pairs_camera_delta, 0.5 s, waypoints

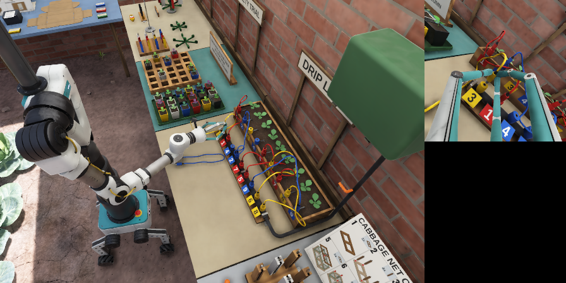R 66 -90 1407, 80 -34 49, 59 53 -60, 8, tips 0 -13 199, 5 7 197, -4 8 197. Base. Camera 1156, -1 -62 -79

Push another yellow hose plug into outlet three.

position x=+0 y=+1 z=+1 rotation rx=-0.1 ry=+0.0 rz=+0.0 grip=-2 thumb thumb_x=+0 thumb_y=+18 thumb_z=-7 index index_x=-14 index_y=-12 index_z=-7 middle middle_x=+13 middle_y=-13 middle_z=-7 | base forward=+0 left=+0 turn_left=+0.0
